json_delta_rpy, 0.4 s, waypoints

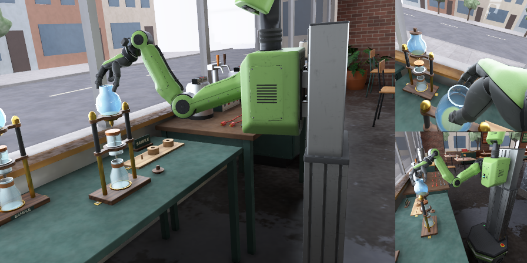R 672 -27 428, 17 37 -91, 98 -17 12, 60, tips 15 9 125, 23 84 126, 6 84 126, -10 42 59. Base. Camera -139 1005 595, 38 -88 -28, -92 -38 -7

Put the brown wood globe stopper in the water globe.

{"arm": {"position": {"x": 0.1, "y": -0.1, "z": 5.3}, "rotation": {"roll": 0.0, "pitch": -0.8, "yaw": -0.6}, "grip": 0.64, "thumb": {"thumb_x": 0.4, "thumb_y": 0.5, "thumb_z": 0.0}, "index": {"index_x": 0.0, "index_y": 0.7, "index_z": 0.0}, "middle": {"middle_x": 1.0, "middle_y": 0.5, "middle_z": 0.0}, "ring": {"ring_x": 0.0, "ring_y": -1.6, "ring_z": 5.4}}, "base": {"forward": 0.1, "left": 0.0, "turn_left": 0.0}}
